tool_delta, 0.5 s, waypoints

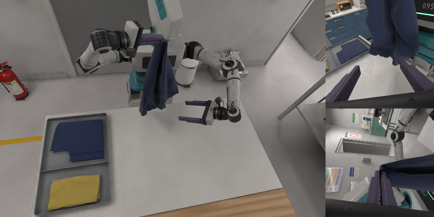R 44 520 699, 79 28 55, -24 96 -13, 3. L 215 884 591, -82 47 34, 38 0 92, 100. Base. Camera 1194, 9 83 56, 99 -11 0

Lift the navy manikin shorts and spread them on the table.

R500499500500500500497 L500500500 B500500500
